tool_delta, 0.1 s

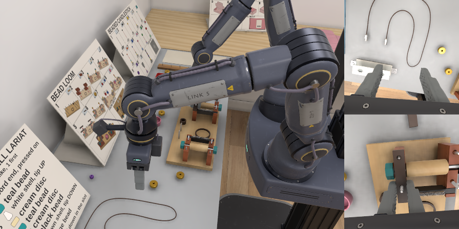R 124 732 1003, 0 100 1, 98 0 -18, 15. L -48 582 509, 0 100 1, 7 -1 100, 59. Base. Camera 813, 3 62 79, 100 -4 0

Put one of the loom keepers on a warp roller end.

R500500500500500500515 L500500500 B500500500
